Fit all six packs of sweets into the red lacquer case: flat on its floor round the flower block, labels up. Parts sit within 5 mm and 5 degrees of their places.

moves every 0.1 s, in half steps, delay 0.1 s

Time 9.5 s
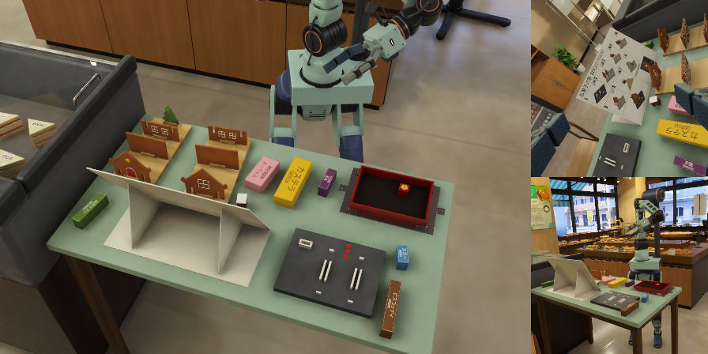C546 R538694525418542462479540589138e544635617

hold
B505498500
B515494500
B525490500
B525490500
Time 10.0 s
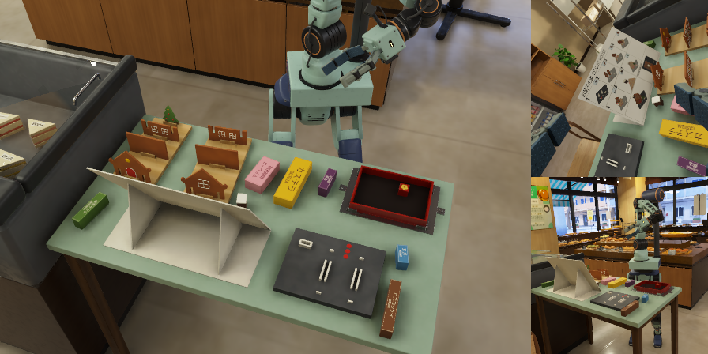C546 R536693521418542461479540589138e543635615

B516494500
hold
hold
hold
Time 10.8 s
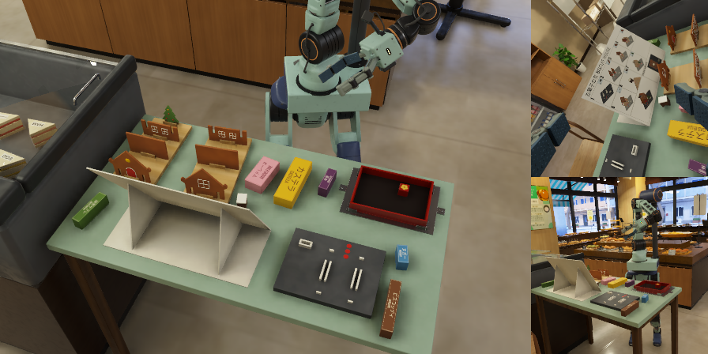C546 R534694515418543462480540589138e541635607

R458554511515516485500
R448568513517522480500
R443576516517524476500
R443580516517524476500
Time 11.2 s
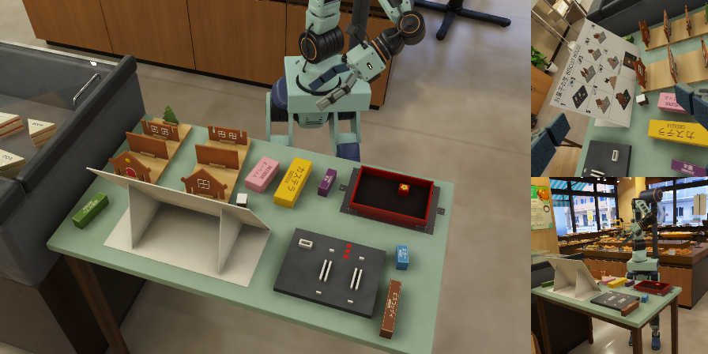C546 R524707518420556479497532595138e542635605

R443582516516522474500
R443582516513522473500
R443586516513522473500
R447588514511522474500
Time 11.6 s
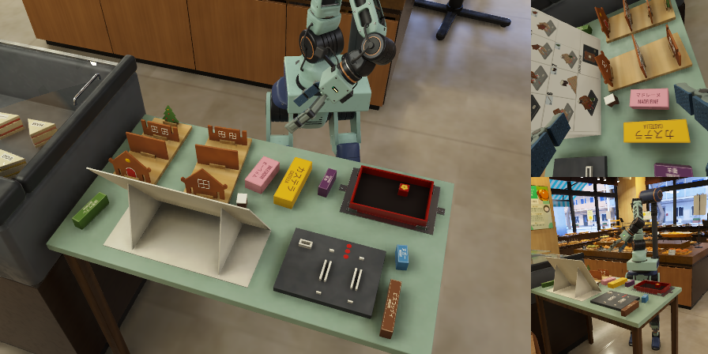C546 R511725522431572500519519596138e543635600

R447592514508522473500
R448594513506520472500
R453596513505518475500
R456596512502518478500
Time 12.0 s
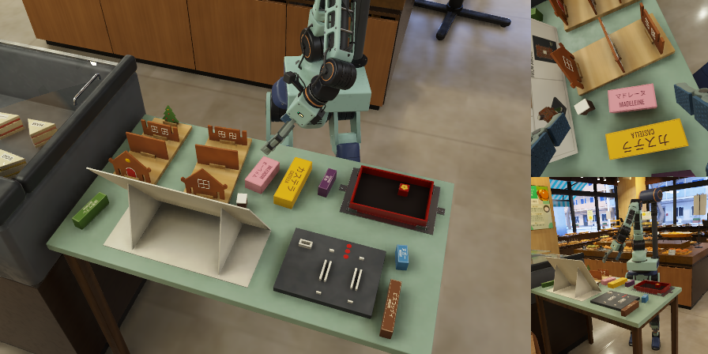C546 R500746525448584515538507592138e544638589

R466594509501514481500
R474590507500510487500
R484570504498506492500
R495548503
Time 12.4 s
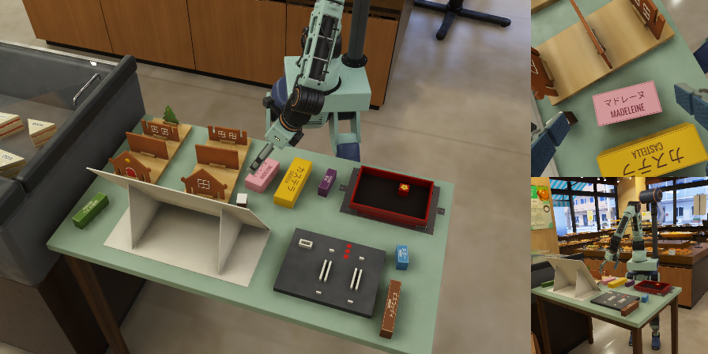C546 R493766527460589522548500588138e542643574

R499524503
hold
hold
hold
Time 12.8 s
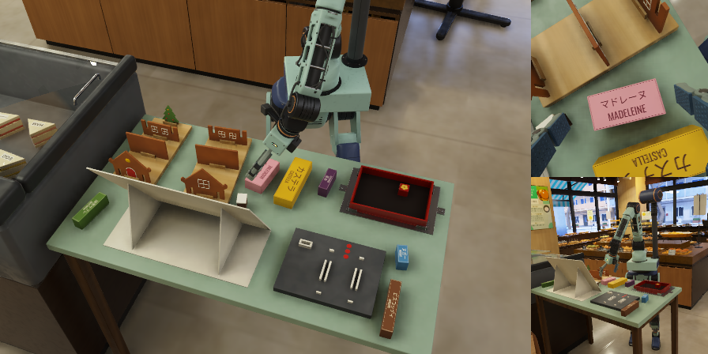C546 R493771528461590521548500588138e542645569

R501512502
R500526504
R500532504502500499500
R500532504e509514477
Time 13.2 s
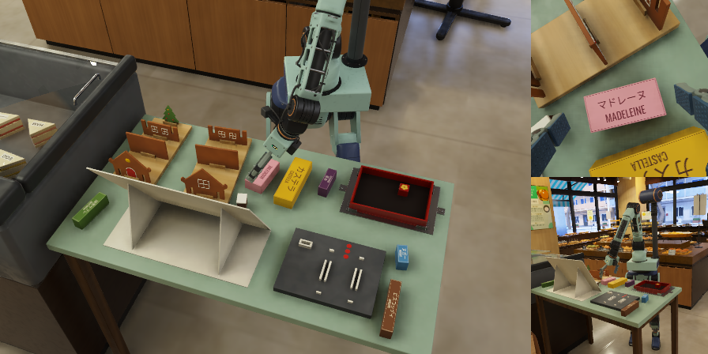C546 R493775528461590521548500588138e542646568

R500530504
R501522502
R500512500
R500504500
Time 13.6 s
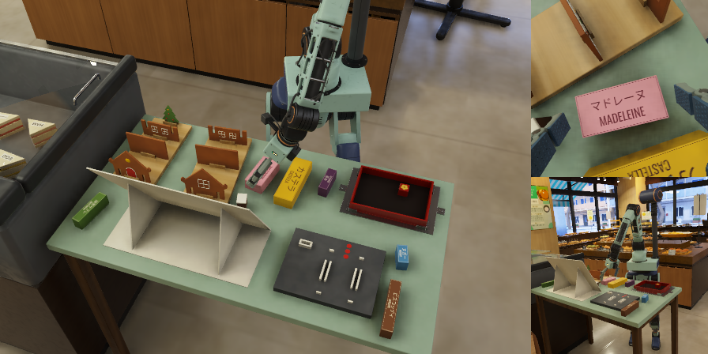C546 R493780529461590522548499588138e544649563

hold
R500500500500500500465
hold
hold
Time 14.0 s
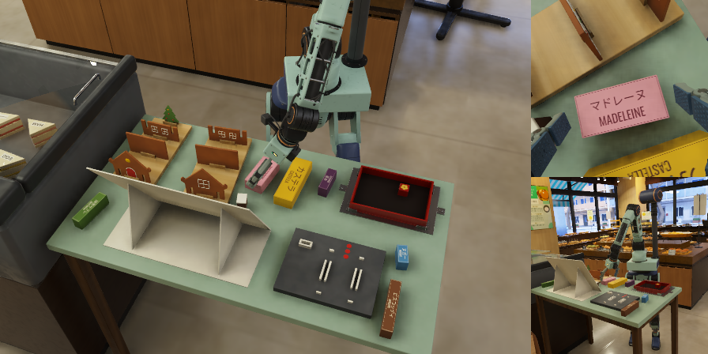C546 R493780529462590522548499588133e544649563

hold
hold
hold
hold
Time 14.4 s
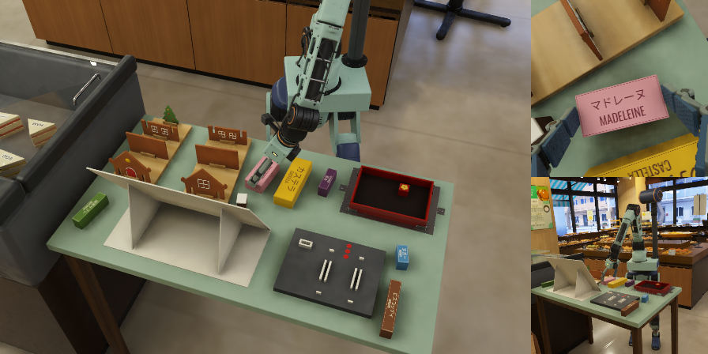C546 R493780529461590521548500588113e544649563

hold
R503480501500498500500
R509458500500494500500
R529444499499484498500
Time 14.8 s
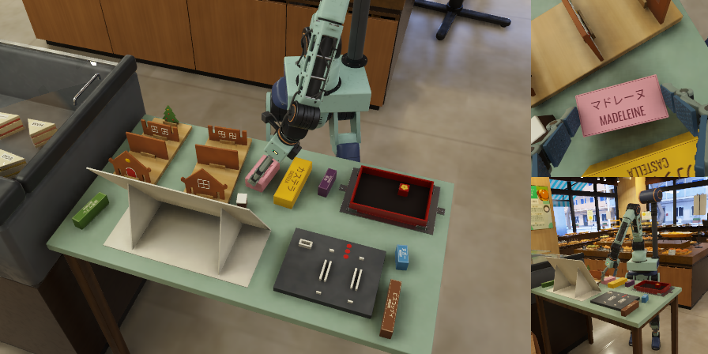C546 R493777529461590521547500588112e544648565

R548440497500472500500
R559448496501464502500
R563464496500464500500
R565476495502464499500
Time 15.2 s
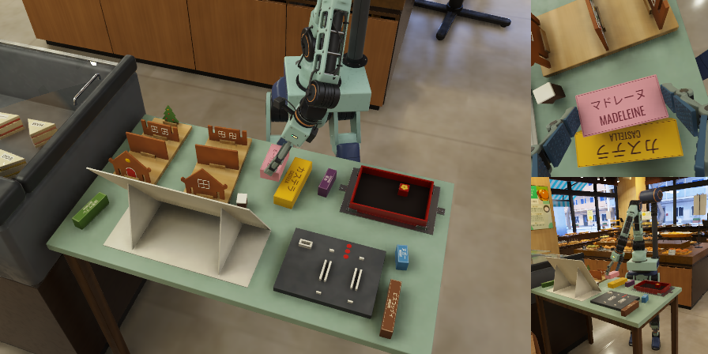C546 R504766528458590511526500597112e544641579

R565482495502464499500
R565486495500462500500
R563488496500462500500
R565490495500464500500
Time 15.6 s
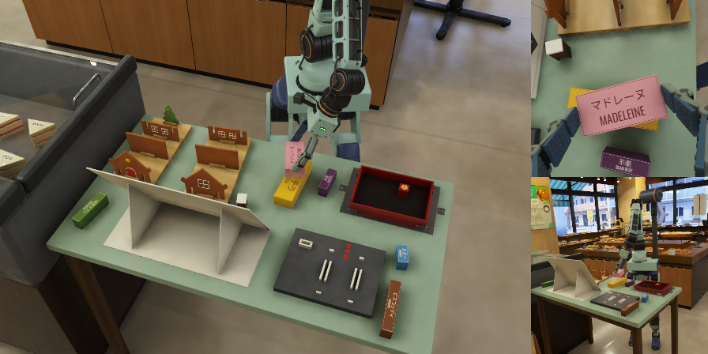C546 R518762527456590499497500600112e545638589

R565492495502464499500
R565494495501462497500
R565496495499462498500
R566498497500462500500
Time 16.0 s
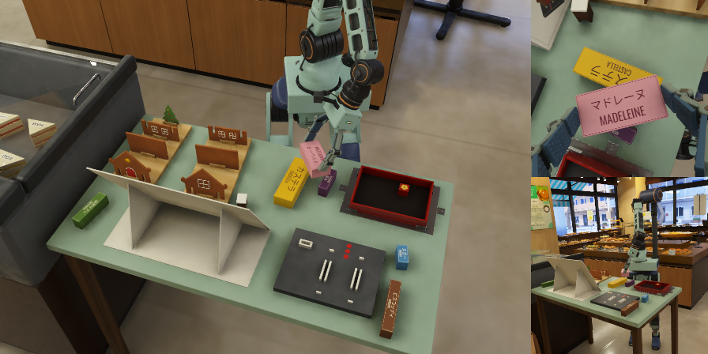C546 R533760526458590486469500595112e545636595

R565498495502464499500
R563500496501464497500
R566502497499464498500
R566502497500462500500
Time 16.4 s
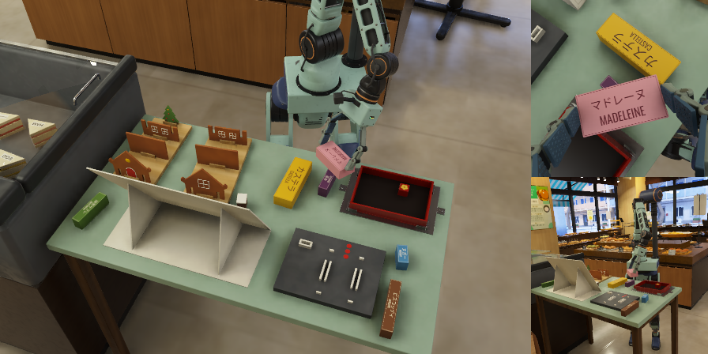C546 R547760525464590475443500582112e545636598

R565504495500462500500
R565506495499462498500
R566506497499462498500
R566508497500464500500
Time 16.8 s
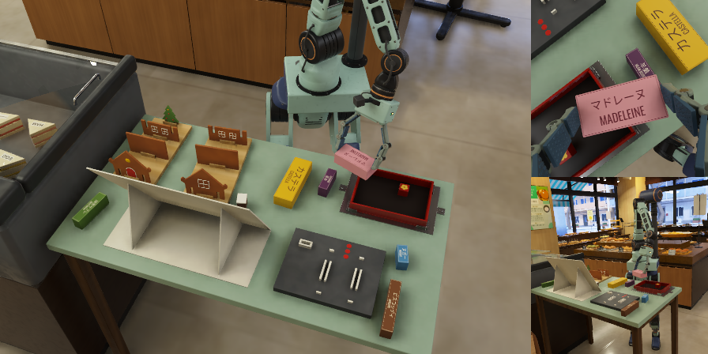C546 R562761523473590466422500562112e547636599

R565512495500464500500
R561516495502464499500
R555518496501468497500
R539522498499478498500
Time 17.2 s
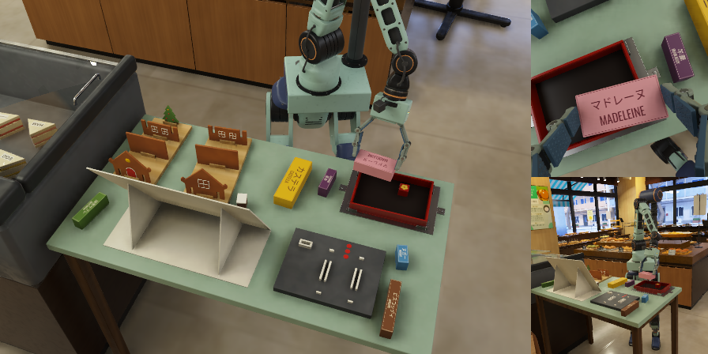C546 R576764522483590460408499539112e550637597

R521522501499488498500
R507514501
hold
R500500500
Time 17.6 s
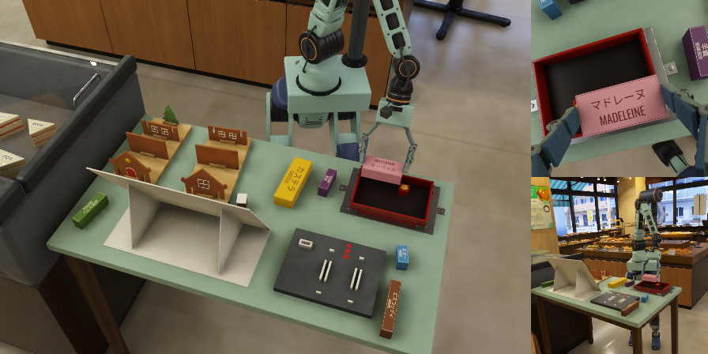C546 R580768522487590459405500531112e553638594

hold
R500502500
R498510496
R495518496
R496514497
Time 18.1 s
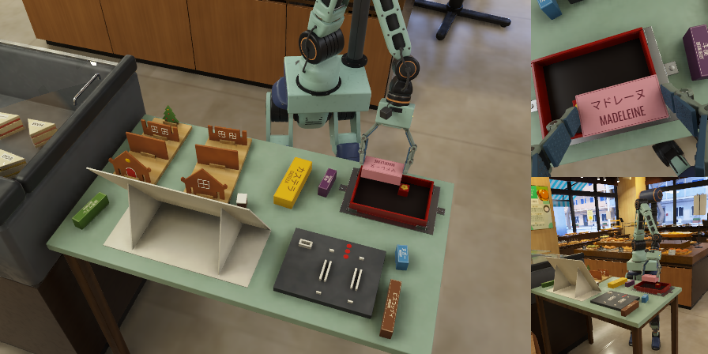C546 R580769522487590459405500531112e554638593

R498508501
R501506502
R500510500
R500516500
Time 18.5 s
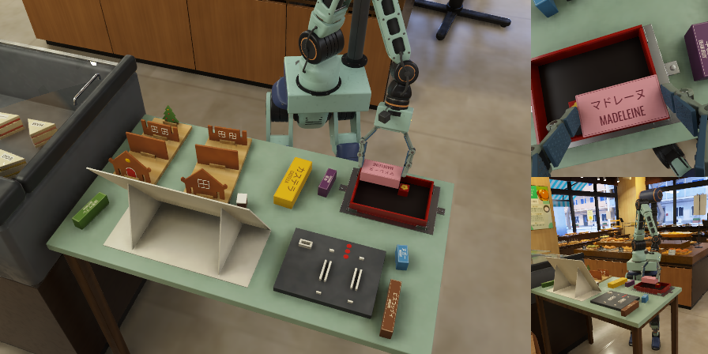C546 R579772522487590459405501531112e555639591

R499522503
R499522503
R501518502
R500512500
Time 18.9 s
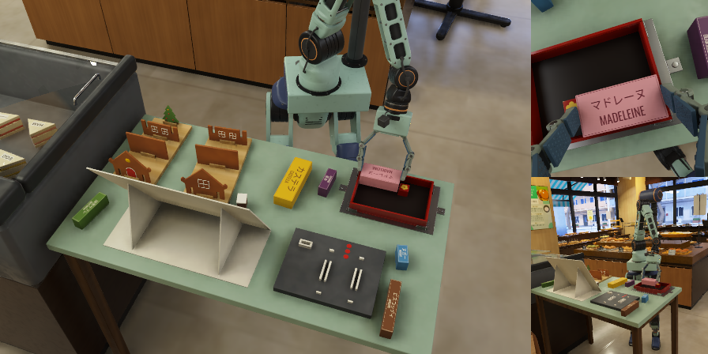C546 R579776522487590459405500531112e558640588

R500508500
hold
hold
R500502500500500500510
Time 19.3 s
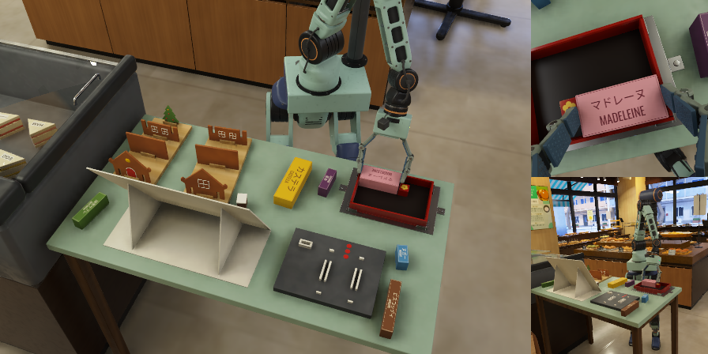C546 R579778522486590458405500531112e560641587

hold
hold
hold
hold
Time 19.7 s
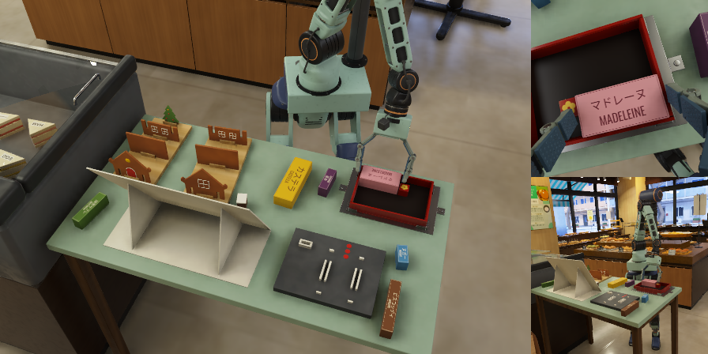C546 R579778522486590458405500531122e560641587

hold
R499484498
R498466492500500500460
R498452465498500501460
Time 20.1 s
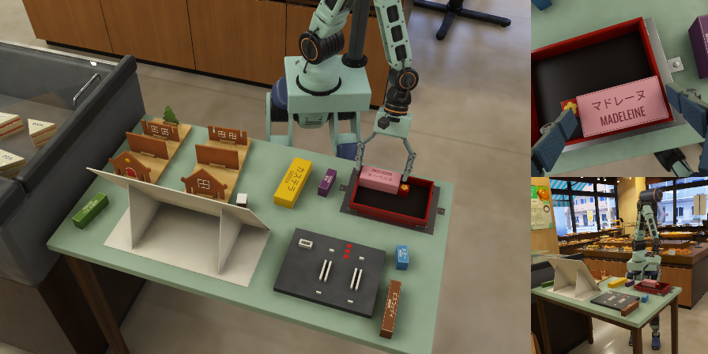C546 R579776522486590458405500531122e559640588

R496452437498500501460
R493460413496500502460
R491468401494498501460
R491476392494498501464e514514459
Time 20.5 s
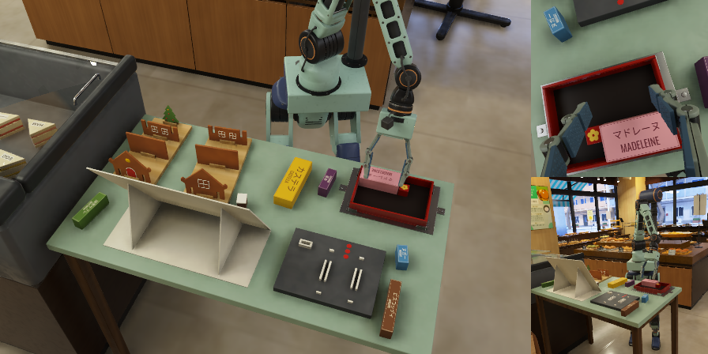C546 R578766506485589456405500531077e555640587

R491482392494500501500
R491488392494500501500
R491490392492500502500
R493492391492500502500
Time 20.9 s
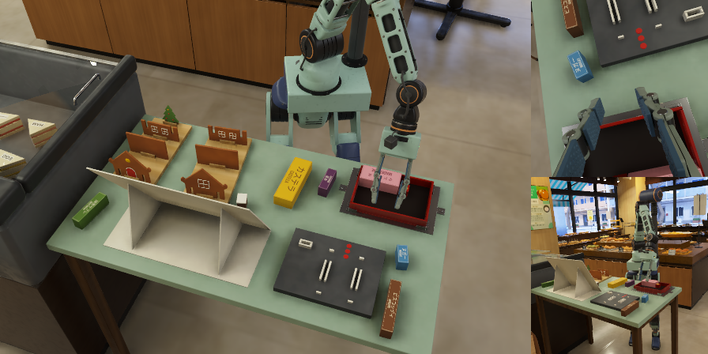C546 R575763482485587453405500531048e557644576

R494496393494500501500
R490498390492498502500
R490500390492498502500
R494502393491500500500
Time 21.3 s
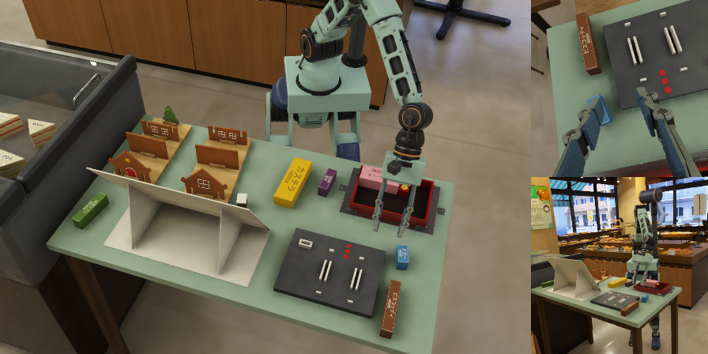C546 R573762458483585450405499530048e558652562

R493506391491500500500
R492508389492498502500
R492510389492498502500
R492516394491500500500
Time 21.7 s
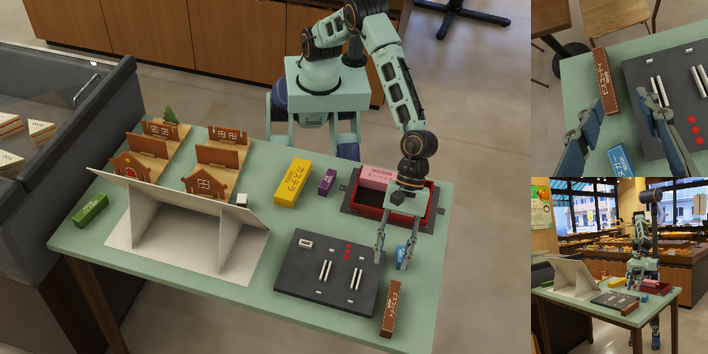C546 R571763434482583446405499530048e558664547

R492520394
R495528399494498501500
R494534411492498502500
R497538438
